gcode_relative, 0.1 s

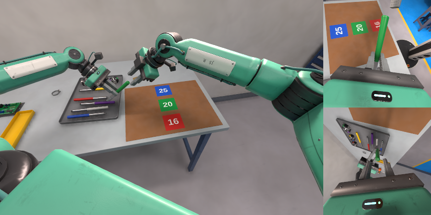R 515 318 255, -12 70 -70, -68 -57 -46, 36. L 499 411 165, 11 -69 -71, -99 -16 -1, 15. Camera 129 33 582, 63 25 -74, 37 -93 0

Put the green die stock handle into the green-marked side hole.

T1 G91 G1 X-1.9 Y8.2 Z-9.7
T2 G91 G1 X0.0 Y0.0 Z0.0 A0.0 B0.0 C0.0 S0.0
